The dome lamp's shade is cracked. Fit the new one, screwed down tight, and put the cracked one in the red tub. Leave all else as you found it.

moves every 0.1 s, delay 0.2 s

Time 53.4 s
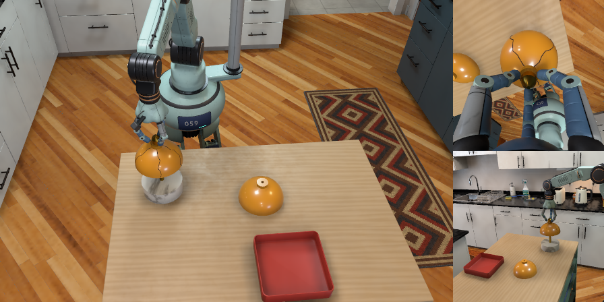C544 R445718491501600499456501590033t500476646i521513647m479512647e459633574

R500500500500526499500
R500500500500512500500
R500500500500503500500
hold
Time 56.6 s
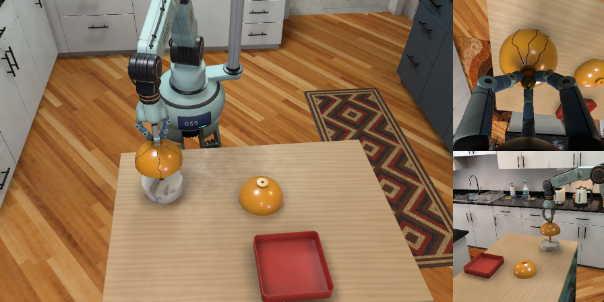C544 R445718490500600500600500493022t500480646i517510646m484509646e459633573

R500499500499445501500
R500498500499445501500
R500498500499447501500
R500497500500459501500
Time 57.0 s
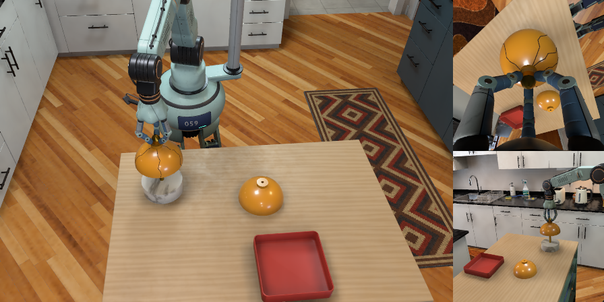C544 R445718490500600500572500569022t500480646i517509646m484509646e459633573

R499496500500474501500
R499496500500488500500
Rm512493493
hold
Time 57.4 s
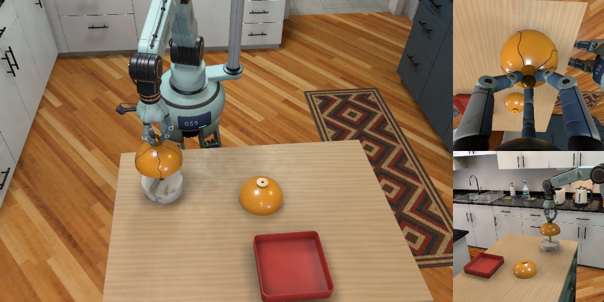C544 R445717490500600500537500593022t500480646i517509647m485510646e459633573

R500496500499500500500
hold
hold
R499498500500503500500t500507497i490492495m509495495
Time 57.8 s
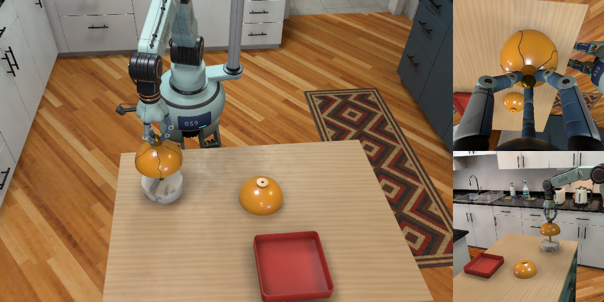C544 R445717490500600500536500593022t500480646i517509647m484509646e459633574

R499499500500508500500t500502499i497497498m503498498
R500499500500518500500t500499500i501501500m499500500
R500499500500530499500t500497500i503502500m497501500
R500500500500542499500t500496500i503502500m497501500
